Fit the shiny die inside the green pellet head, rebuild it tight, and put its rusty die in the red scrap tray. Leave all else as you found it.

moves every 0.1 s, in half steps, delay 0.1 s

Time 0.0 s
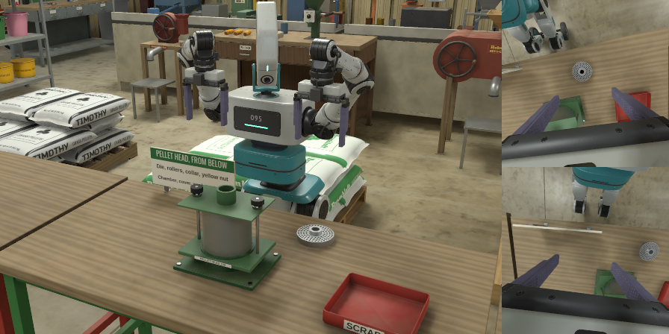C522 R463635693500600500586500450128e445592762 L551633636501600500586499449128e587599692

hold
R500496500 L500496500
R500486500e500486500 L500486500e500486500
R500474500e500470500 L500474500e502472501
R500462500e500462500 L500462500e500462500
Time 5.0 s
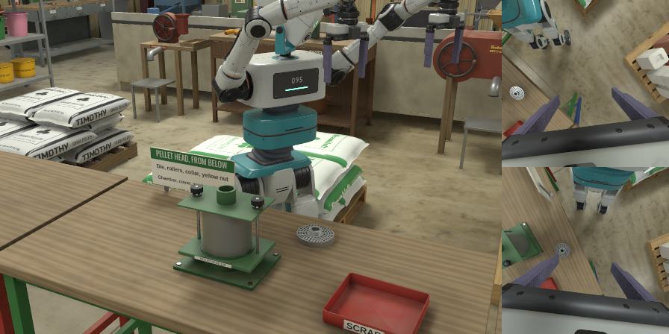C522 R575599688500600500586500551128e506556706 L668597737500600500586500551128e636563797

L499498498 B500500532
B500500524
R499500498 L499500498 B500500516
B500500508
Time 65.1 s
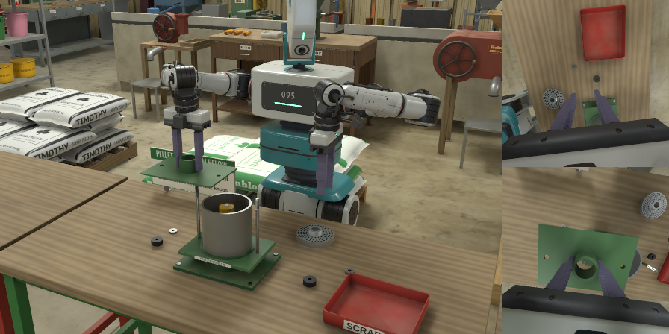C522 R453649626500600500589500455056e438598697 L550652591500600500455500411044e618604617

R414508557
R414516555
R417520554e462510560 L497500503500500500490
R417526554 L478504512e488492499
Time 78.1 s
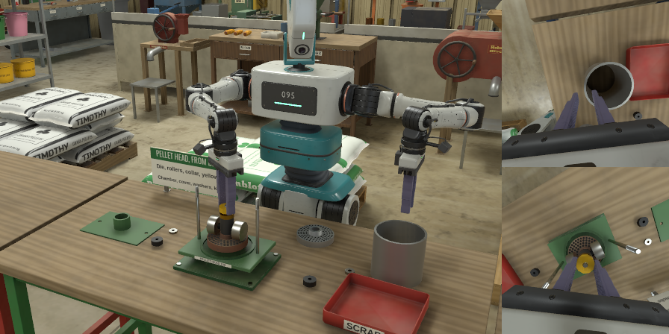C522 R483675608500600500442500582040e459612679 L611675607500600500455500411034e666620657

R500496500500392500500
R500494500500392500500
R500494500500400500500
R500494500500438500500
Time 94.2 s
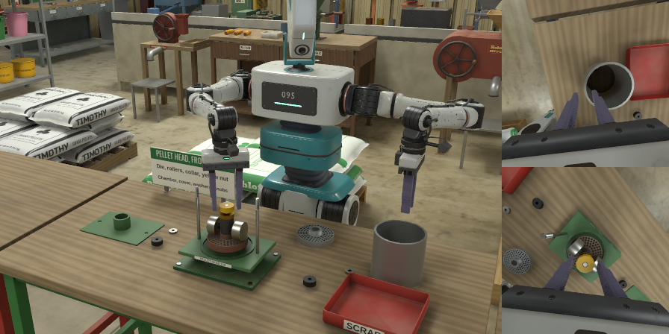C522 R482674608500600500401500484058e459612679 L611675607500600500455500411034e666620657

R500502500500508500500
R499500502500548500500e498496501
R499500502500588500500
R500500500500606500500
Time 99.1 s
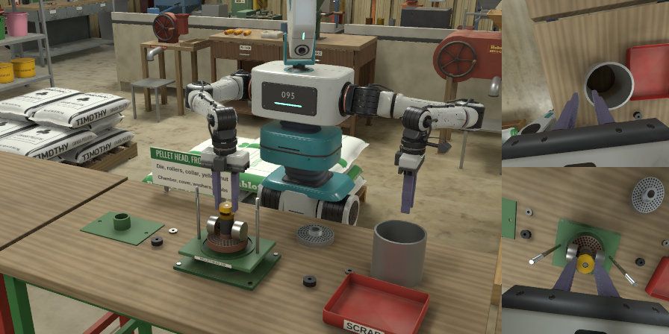C522 R482674607501600500597499474040e459610679 L611675607500600500455500411034e666620657

R501498502499390502500e501498498
R499496502501388502500
R499496502499388502500
R499496502499390502500
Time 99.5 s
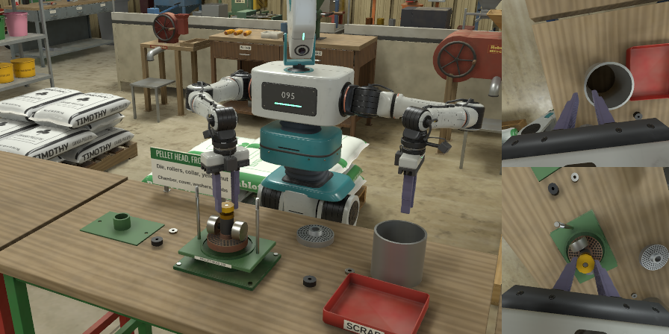C522 R483674607501600500583500555040e459610679 L611675607500600500455500411034e666620657

R499496502499390502500e500494500
R499496502499390502500
R499496502499388502500
R499496502499388502500
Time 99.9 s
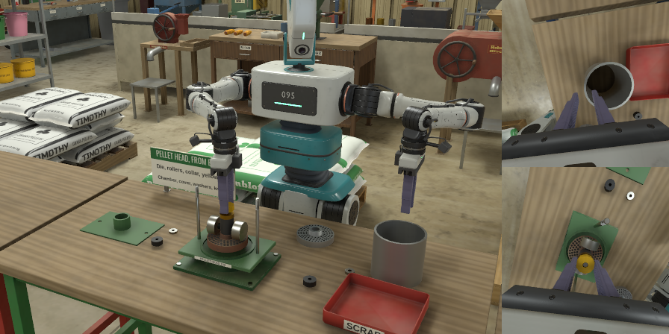C522 R483674608501600500525500597040e459611679 L611675607500600500455500411034e666620657

R499496502499390502500e500496500
R499496502499390502500
R499496502499390502500
R500496500498390499500
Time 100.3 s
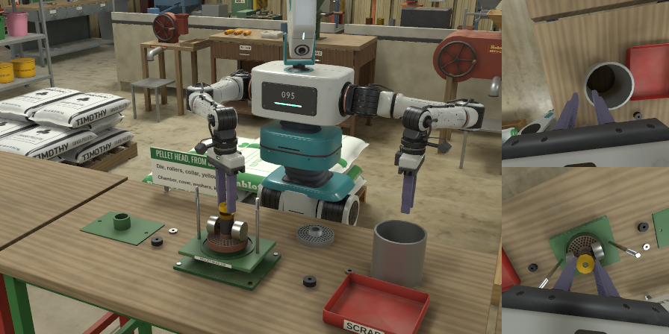C522 R483674608500600500435500576040e460611679 L611675607500600500455500411034e666620657

R500496500500388500500e499494504
R500494500500388500500
R500494500498396499500
R500494500498436499500
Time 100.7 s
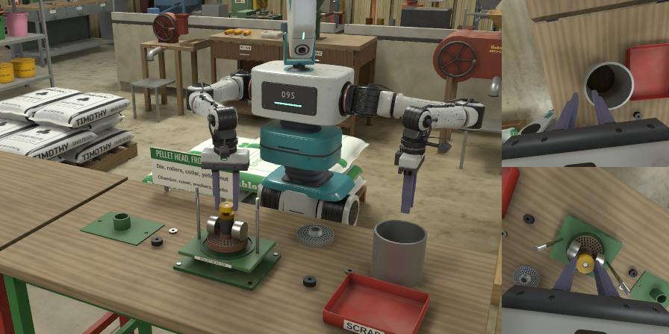C522 R482674608500600500400500503040e460611679 L611675607500600500455500411034e666620657

hold
hold
R500496500500500500500
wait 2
R500496500500500500518
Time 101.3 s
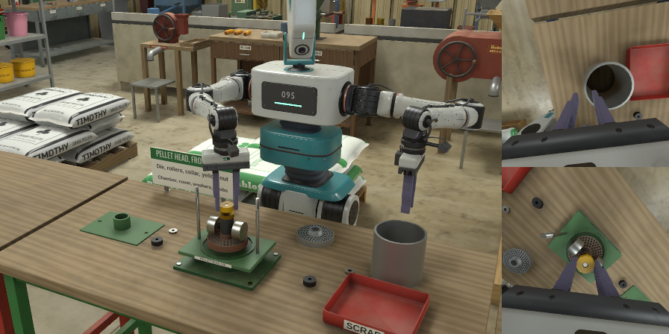C522 R482674608500600500401500484040e459612679 L611675607500600500455500411034e666620657

hold
hold
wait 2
R501500502
R501502502500508500500
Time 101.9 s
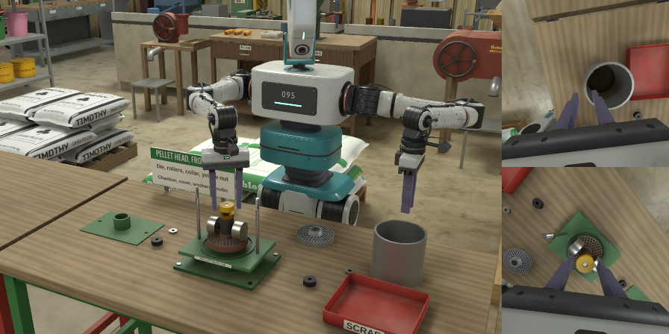C522 R482673608500600500401500484058e459611679 L611675607500600500455500411034e666620657

R500500500500548500500
R500500500500590500500e502496499
R500502500500608500500
R500500500500612500500
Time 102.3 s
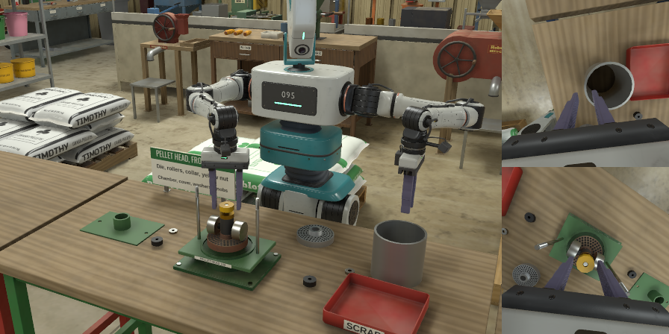C522 R483673608500600500402500520058e459611679 L611675607500600500455500411034e666620657

R500500500500612500500e499496502
R500502500500612500500
R500500500500612500500
R500500500500612500500
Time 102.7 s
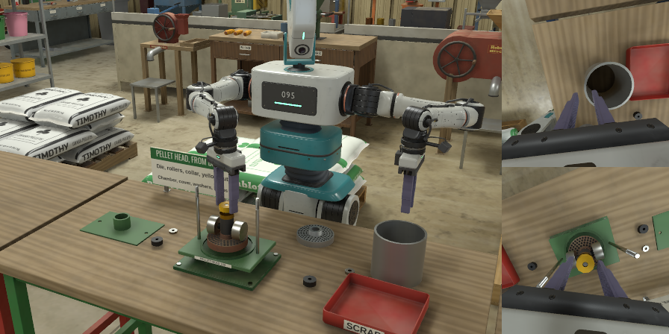C522 R483673608500600500450500587058e459611679 L611675607500600500455500411034e666620657

R498500499500612500500e500494500
R500502500500612500500
R500500500500612500500
R499500502500612500500
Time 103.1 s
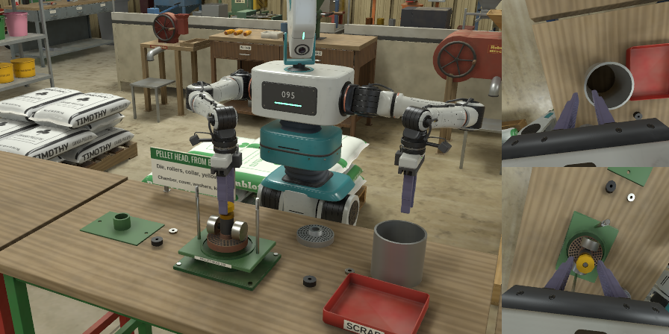C522 R482674608500600500533500594058e459610679 L611675607500600500455500411034e666620657

R500500500500612500500e499494502
R500500500500612500500
R500500500500612500500
R500502500500612500500e499498502
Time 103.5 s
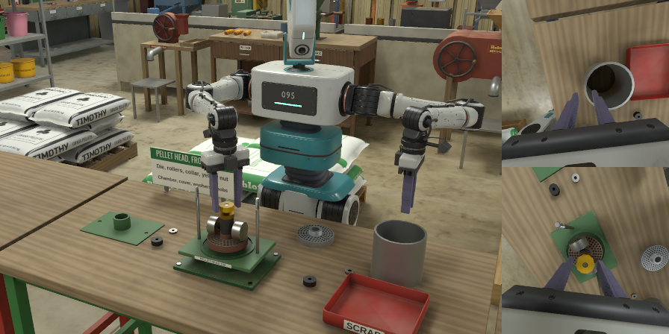C522 R482674608500600500593500537058e459610679 L611675607500600500455500411034e666620657

R500502500500612500500
R502500501500612500500
R502500501500612500500e502496501
R500500500500612500500
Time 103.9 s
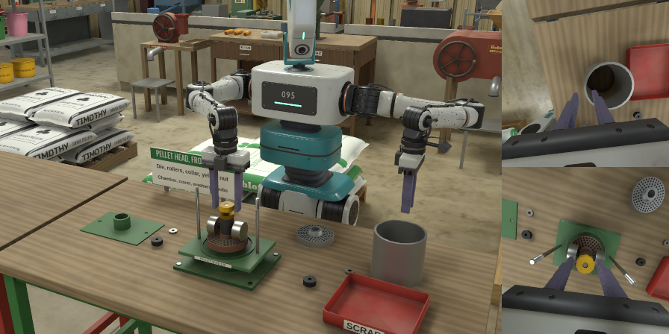C522 R483674608500600500589500454058e459610679 L611675607500600500455500411034e666620657

R500500500498612499500
R500500500498604499460e498496499
R498500499501564498460
R500500500501522498460
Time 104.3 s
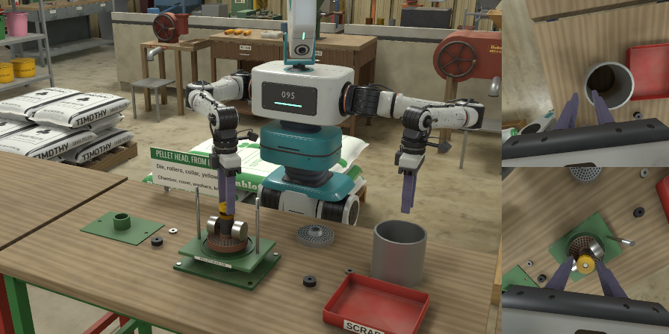C522 R483674608499600500525500403058e459609679 L611675607500600500455500411034e666620657

hold
hold
R500500500500500500460
R499500502500492500490
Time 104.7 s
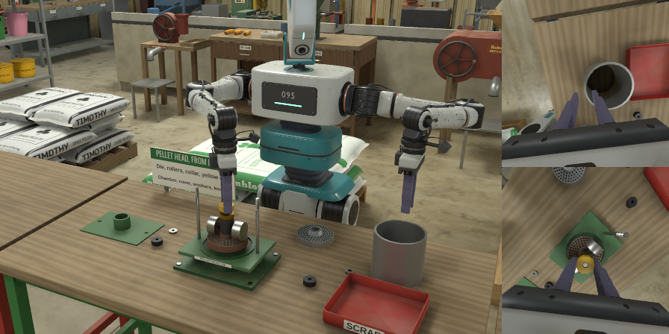C522 R483674608500600500516500401040e459609679 L611675607500600500455500411034e666620657

R499498502500450500490
R499498502499406502490
R499498502499386502500e501498498
R500498500500382500500
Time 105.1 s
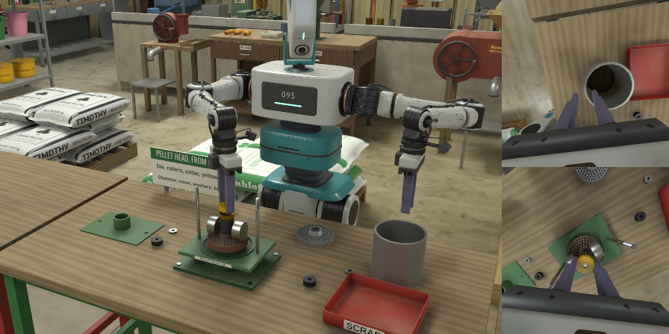C522 R483674608500600500550500414040e459610679 L611675607500600500455500411034e666620657

R500498500500382500500
R500498500499384502500e500498500
R500498500499384502500
R500498500500382500500
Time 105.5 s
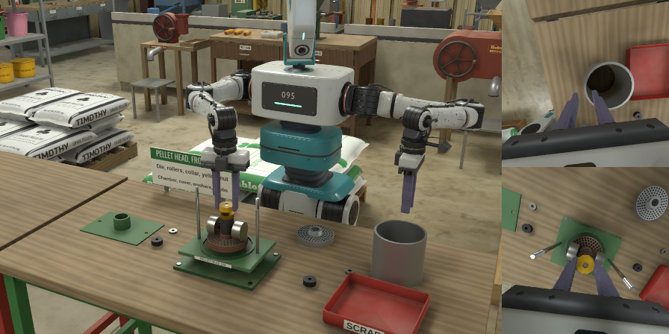C522 R482674608500600500599500485040e459610679 L611675607500600500455500411034e666620657

R500498500500382500500e499500502
R500498500499382502500
R502496501500382500500
R502496501500384500500
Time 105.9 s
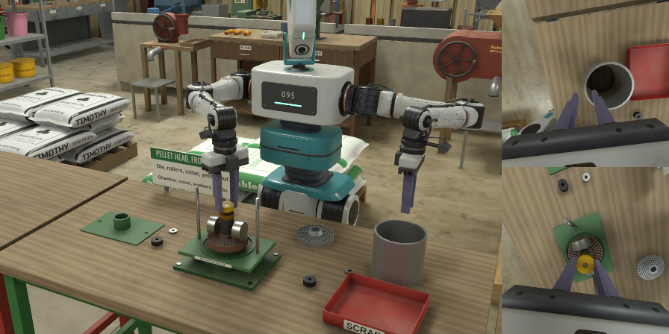C522 R482674608500600500573500568040e459610679 L611675607500600500455500411034e666620657

R502496501500384500500e502496499
R502496501500382500500
R502496501500382500500
R501496502500382500500e497496503
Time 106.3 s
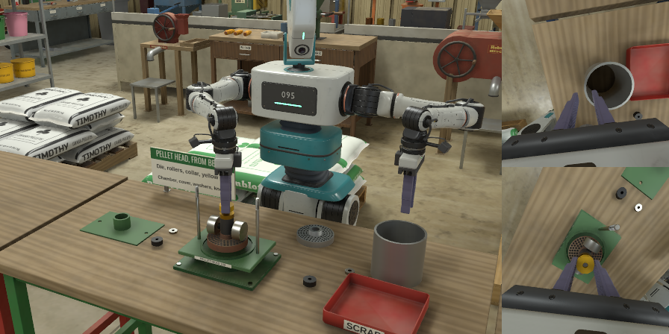C522 R482674608500600500493500600040e459611679 L611675607500600500455500411034e666620657

R501496502500382500500
R501496502500384500500
R501496502500384500500
R501498502500390500500e498496501
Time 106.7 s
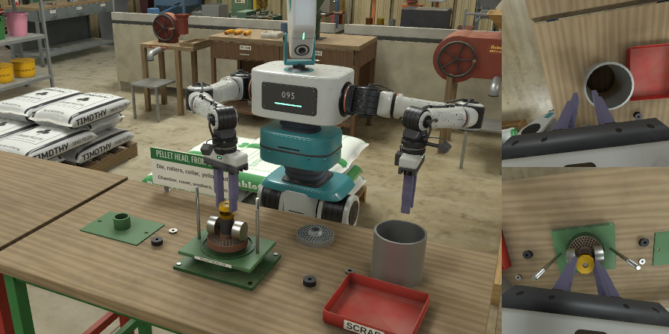C522 R482673608500600500418500557040e459611679 L611675607500600500455500411034e666620657

R501498502500432500500
R499498502500476500500
hold
hold
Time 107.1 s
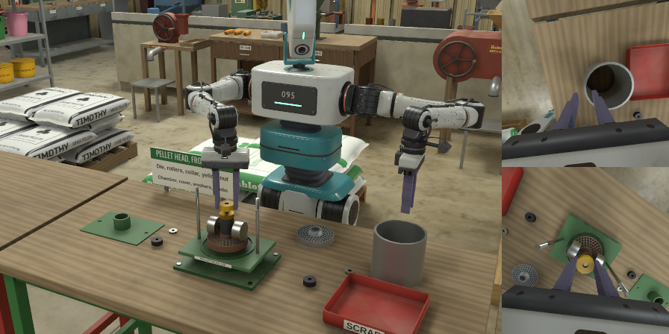C522 R483673608500600499400500508040e459611679 L611675607500600500455500411034e666620657

R499480502 L477482500500502500524
R499458502 L452466501500504500500
R497444510500502500500 L427460502500506500500
R490446522500504500500 L406464501500506500500
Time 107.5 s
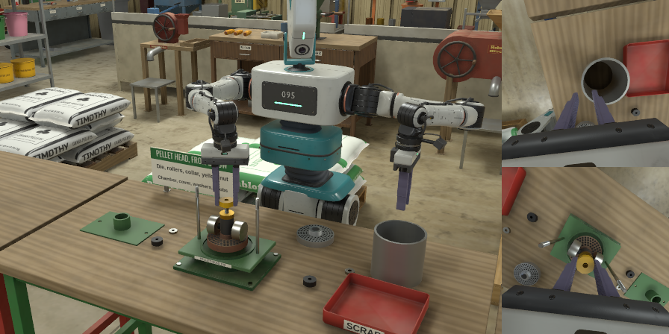C522 R482669608500600499400500508040e459609679 L606671607500600500454500411034e664618653

R476468541500504500500 L396468500500508500500
R466498563502504499500 L394472501502508501500
R462524577502506499500e417510554 L393474503501510502500e427462434
R460542578501506498500e418516562 L393476503499510502500
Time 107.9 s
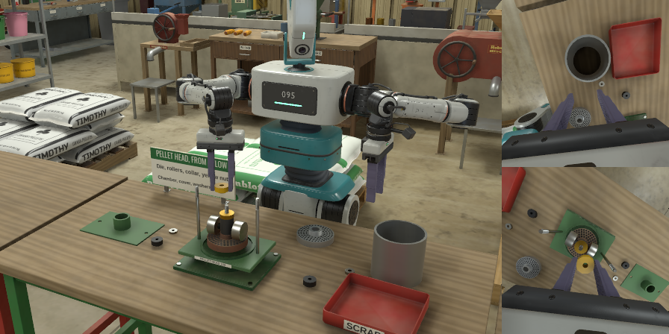C522 R478662617500600499401500511040e449606685 L585664607500600500449500414058e652612636

R461554579501508498500 L394478501499510502500
R462560577502508501500 L392482501499510502500
R463562573502506501500 L392484501499510502500
R464564569502506499500 L394484501500510500500
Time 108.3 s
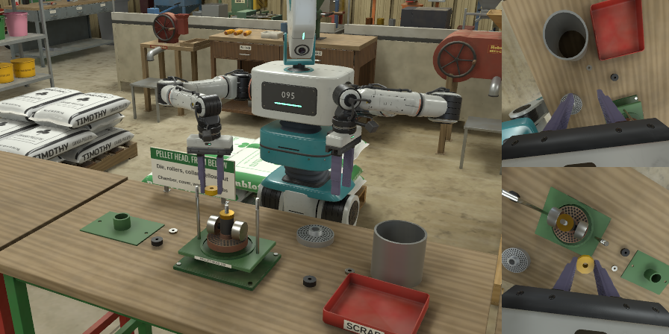C522 R469673634500600499401500516040e432611699 L561659607500600500442500418058e633604623

R464566569502508499500 L393486503500510500500e404474471
R467568568502508501500 L391488503499510502500e404476479
R467570566500506500500 L392490501499510502500e400480487
R467572566500506500500 L394494501499510502500
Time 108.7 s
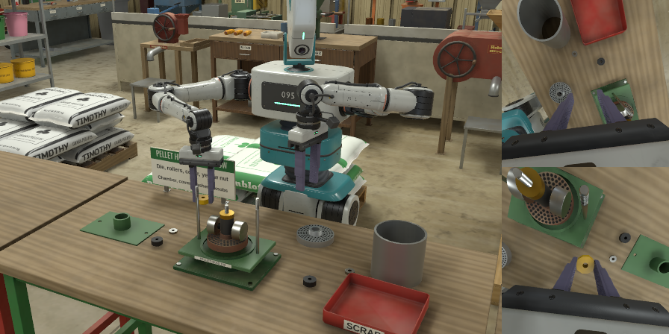C522 R461688649500600500402500522040e422619713 L537656607500600500436501423058e610598616

R468574564500506500500 L394498501499510502500
R469572560500506500500 L392500501499510502500
R474564549 L392506501498510501500
R482556534502504501500e494514529 L394512501498508501500e396502523
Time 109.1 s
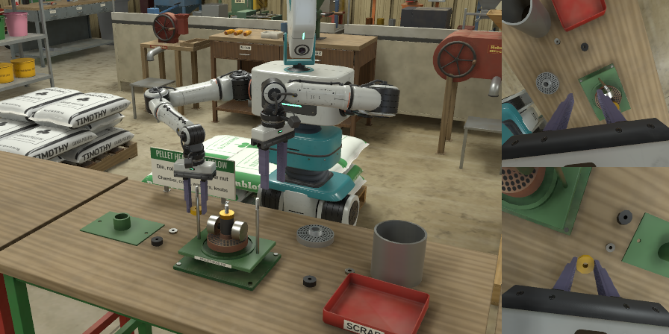C522 R454705663500600499403500526040e417626728 L513655607500600501430501428058e586597615

R491544518 L396522500499508502500e398508530
R497532503 L402534500499508502500
R500522500 L425552500499506502500
R500514500 L451566499498506501500
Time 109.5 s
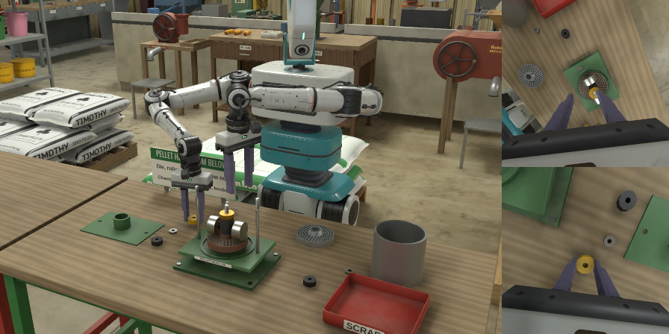C522 R452715668500600500404500528040e416629731 L490660608501600501426501433058e563599622

R501508498 L476566495
L493558496
R502502501 L501544498
L502532499
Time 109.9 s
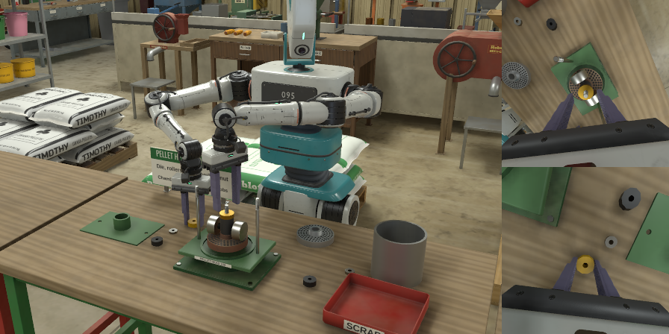C522 R451718668500600500404500528040e417630731 L483673608500600500424500435058e556607624

L500522500
L500514500
hold
L501502498
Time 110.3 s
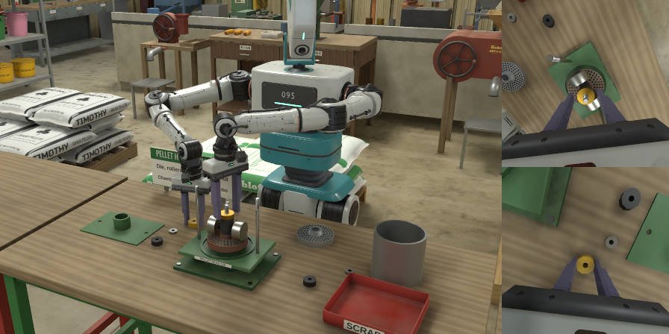C522 R451718667500600500404500528040e417630731 L483679608500600500424500435058e556610623

R500502500500500500518 L501500498500500500460e502494501
L500500500500500500460e502494501
L500500500500500500460e502496501
L500500500500500500460
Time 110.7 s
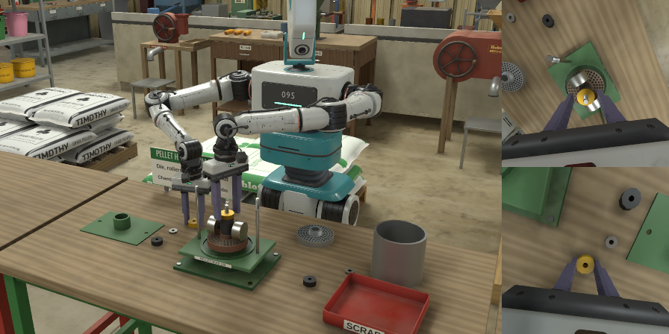C522 R452718668500600500404500528040e417630731 L483679607500600500424500435052e556610623

L502500501500500500490
R500500500 L502500501500500500490
L502500501500500500490
hold
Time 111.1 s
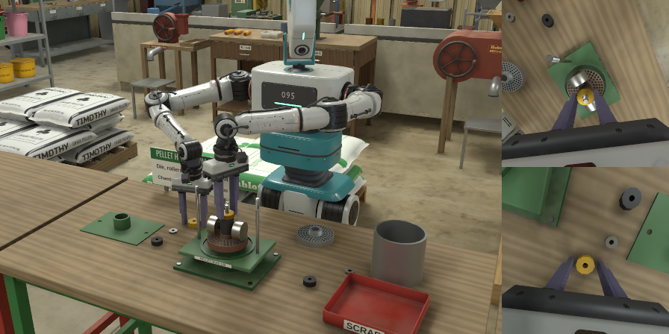C522 R452718668500600500404500528058e417630731 L483679607499600500424499435038e557609623

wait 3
L500486500
L500468500
L500450500
L504440501
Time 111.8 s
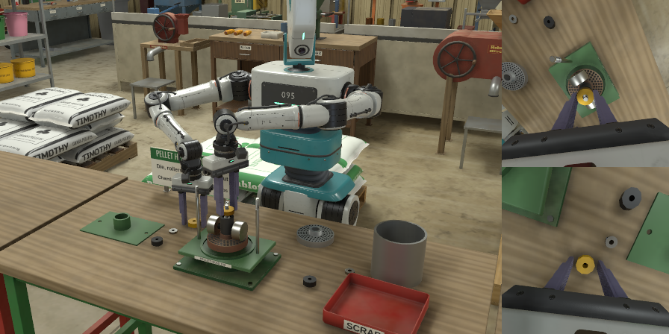C522 R451718668500600500404500528058e417630731 L483676607500600500424500435038e557608623

L515428500
R502496501 L532420497
R502478501 L558432493e555462480
R501456498500502500500 L581452492e578466472
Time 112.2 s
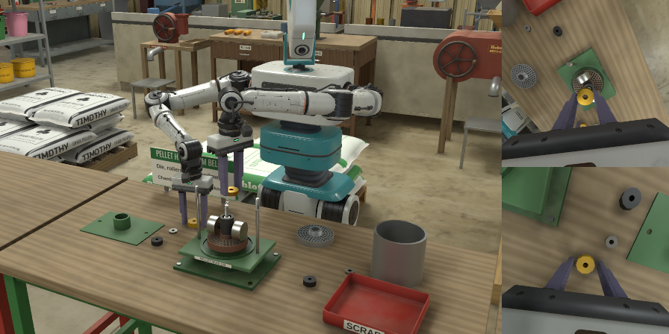C522 R452717668500600500404500528058e417630731 L488659607499600499424499435038e560601623

R509444484500514500500 L596476490e596482469
R518438466500530500500 L603498489e602500470
R525432447500546500500 L603516487e602510477
R533426434500556500500 L601530489e598516484
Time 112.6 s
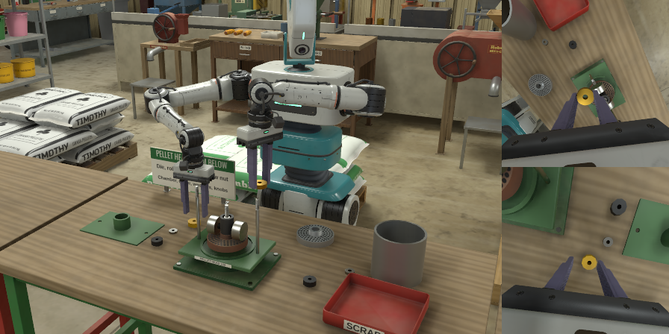C522 R454704662500600500410500543058e417626728 L509655605499600499424499435038e581597616

R537424427500562500500 L596542490e590520490
R539426426500568500500 L590552490
R540430424500572500500 L583562492
R538432423500572500500 L577570492
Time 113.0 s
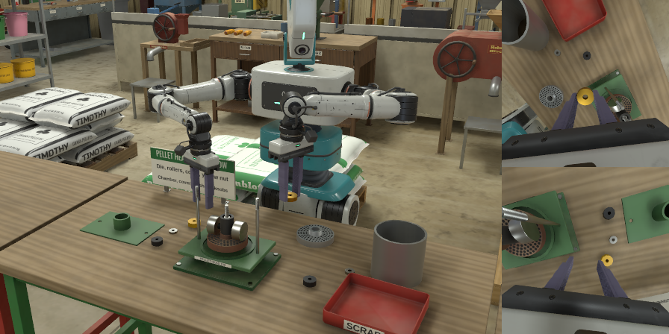C522 R463688646500600500441500581058e423620713 L530665603499600500424499435038e602601614

R539432421500572500500e550462431 L569578492
R541434420498572499500 L562584492
R542438418498570501500 L552590494
R542444416499568502500 L543594495e531530509
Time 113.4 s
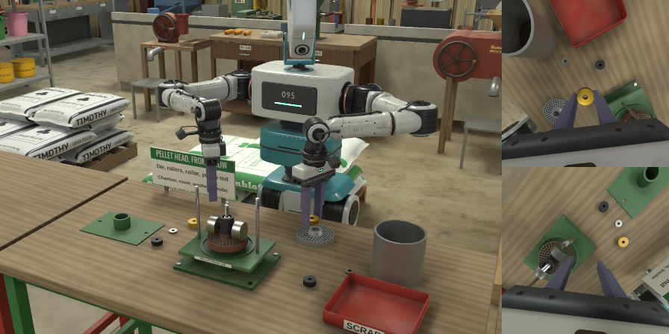C522 R472673629500600500492500600058e434613697 L545683601499600500424500435038e617610615

R542456416500562500500e586474437 L532598497
R541470420498554499500e588476444 L524596496e510536503
R530500438498542501500e571492460 L515590498
R517538461498528501500 L508582500
